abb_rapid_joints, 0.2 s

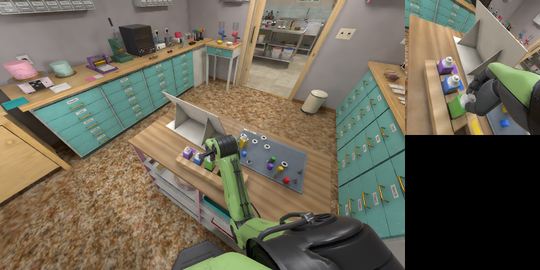R joints 12 3 127 -102 6, 481 -175 144, 0 0 -100, 100 -9 0, 15, tips 14 28 124, 24 58 125, 6 58 125, -10 43 56. Torso joints 769. Base. Head -17 46. Camera 127 -24 685, 66 -21 -72, -30 -95 0
MoveAbsJ [11.6,3.4,127.3,-102.2,5.7], vmax, fine, tool0;
g_MoveTo 15.1;
Set_thumb [14.3,28.1,124.3];
Set_index [24.0,57.9,125.3];
Set_middle [5.9,58.5,125.2];
Set_ring [-10.0,42.9,55.5];
Set_torso [768.9];
Set_base [0.0,0.0,0.0];
Set_head [-17.3,45.9];

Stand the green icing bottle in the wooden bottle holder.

MoveAbsJ [11.3,3.4,127.0,-101.6,5.7], vmax, fine, tool0;
g_MoveTo 0.2;
Set_thumb [16.0,45.0,119.3];
Set_index [21.7,49.5,122.3];
Set_middle [5.4,50.7,121.0];
Set_ring [-10.0,42.9,55.4];
